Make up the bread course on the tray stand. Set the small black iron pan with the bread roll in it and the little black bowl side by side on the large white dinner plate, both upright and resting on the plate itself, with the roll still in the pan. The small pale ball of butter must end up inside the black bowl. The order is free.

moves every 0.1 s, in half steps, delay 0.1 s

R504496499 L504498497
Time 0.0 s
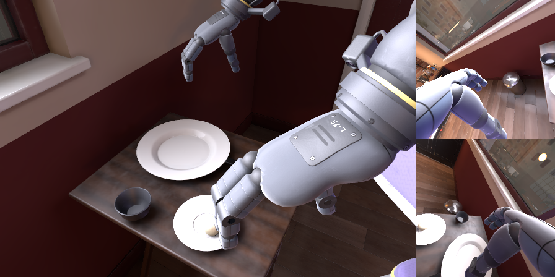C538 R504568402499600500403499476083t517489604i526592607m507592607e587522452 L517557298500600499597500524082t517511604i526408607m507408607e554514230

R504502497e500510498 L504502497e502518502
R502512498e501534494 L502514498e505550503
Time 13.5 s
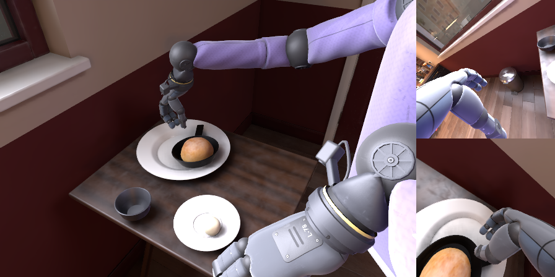C538 R480621429525594478431534564024t517521606i526560607m507560607e561571435 L518587298500600499597500524082t517511604i526408607m507408607e560575238

R526478431508474515500t500495500i500505500m500505500
R532496408504474512500
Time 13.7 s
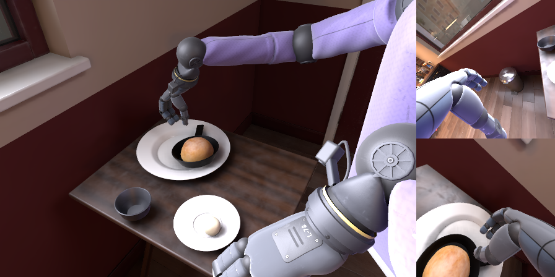C538 R481617425520597485422525558029t517518606i526563607m507563607e565569438 L517587298500600499597500524082t517511604i526408607m507408607e560575238

R535506400503476510500t500495500i500504500m500504500
R535506400503476510500t500496500i500504500m500504500
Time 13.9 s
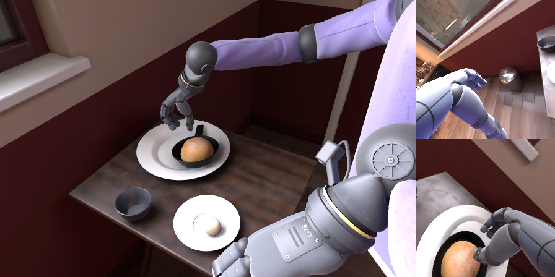C538 R484616418517598488417521552033t517516606i526565607m507565607e567571439 L517587298500600499597500524082t517511604i526408607m507408607e560575238

R535506400501474508500t500496500i500504500m500504500
R535506400501476508500t500496500i500504500m500504500
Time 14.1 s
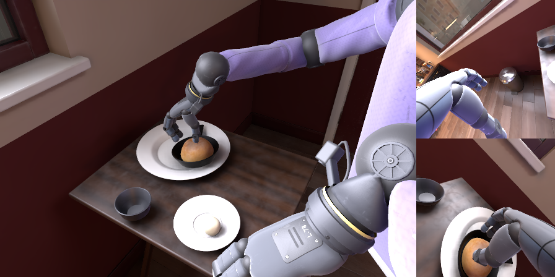C538 R488617404514599492411516542039t517513606i526568607m507568607e568573437 L517587298500600499597500524082t517511604i526408607m507408607e560575238

R535506400503476510500t500496500i500503500m500503500
R535506400503476510500t500495500i500504500m500504500e493530471
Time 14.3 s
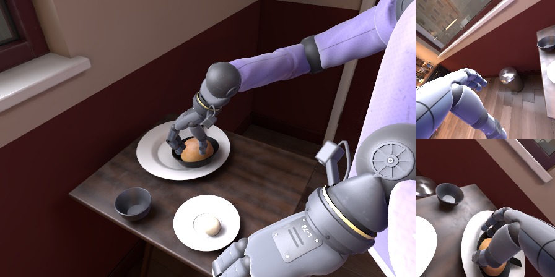C538 R491618393511599494407513534043t516511606i526570607m507570607e569577435 L517587298500600499597500524082t517511604i526408607m507408607e560575238

R535508401503476508500e491530467
R535506401503476508500t500495500i500504500m500504500e490534461
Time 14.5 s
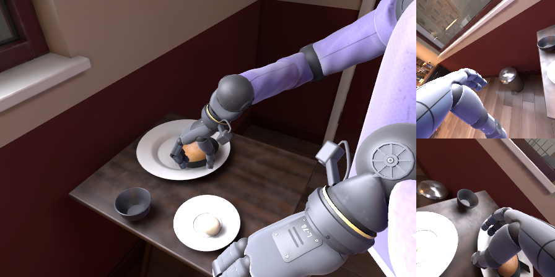C538 R495619382508600497404509525048t516509606i526572607m507572607e568580431 L517587298500600499597500524082t517511604i526408607m507408607e560575238

R536506403502476510500
R531506410502478510500i500503500m500503500
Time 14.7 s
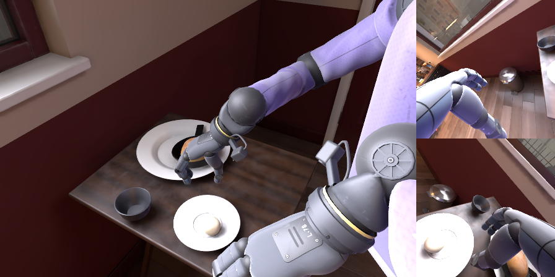C538 R498620371505600498401506516052t516506606i526574607m507574607e567584427 L517587298500600499597500524082t517511604i526408607m507408607e560575238

R526504429503482506500
R517502453503488504500
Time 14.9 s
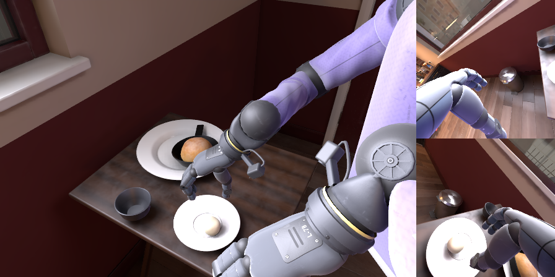C538 R501621361501600499400501508056t516504606i526576607m507576607e567588423 L517587298500600499597500524082t517511604i526408607m507408607e560575238

R511500476500494502500
hold
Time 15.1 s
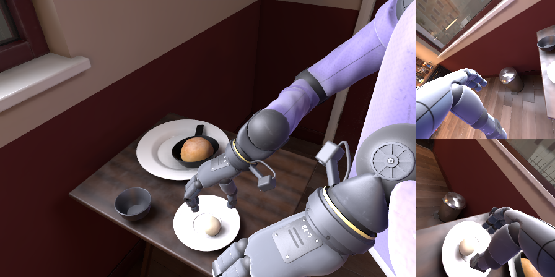C538 R503621356500600501400500503057t516504606i526577607m507577607e566590419 L517587298500600499597500524082t517511604i526408607m507408607e560575238

hold
hold
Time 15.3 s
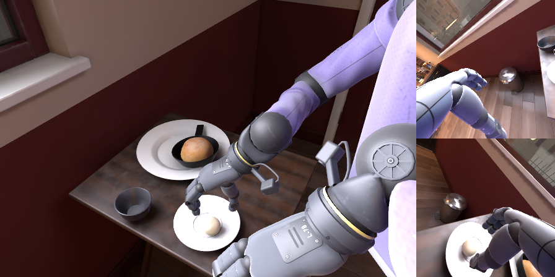C538 R503621355500600501400500502057t516504606i526577607m507577607e566590419 L517587298500600499597500524082t517511604i526408607m507408607e560575238

hold
R500514500
R500530500
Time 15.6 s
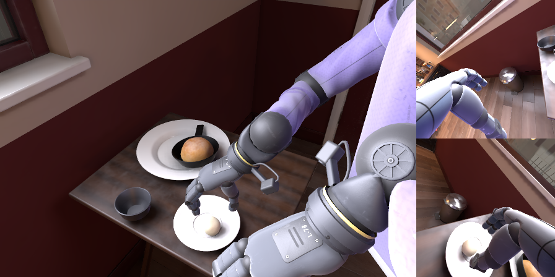C538 R503621355500600500400500502057t516504606i526577607m507577607e566590419 L517587298500600499597500524082t517511604i526408607m507408607e560575238

R500538500
R500538502
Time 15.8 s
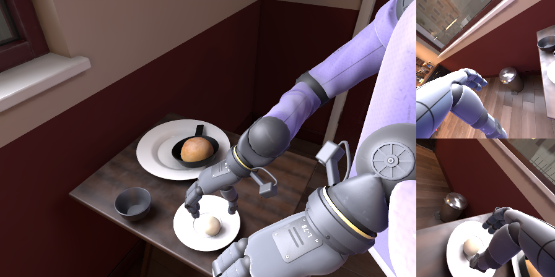C538 R503625355500600501400500502057t516504606i526577607m507577607e567591419 L517587298500600499597500524082t517511604i526408607m507408607e560575238

R500534500
R502530500
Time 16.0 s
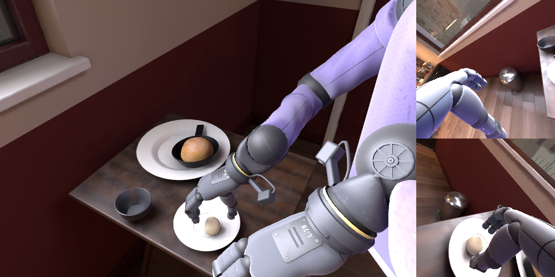C538 R503630355500600501400500502057t516504606i526577607m507577607e568591418 L517587298500600499597500524082t517511604i526408607m507408607e560575238

R502526500
R502520500
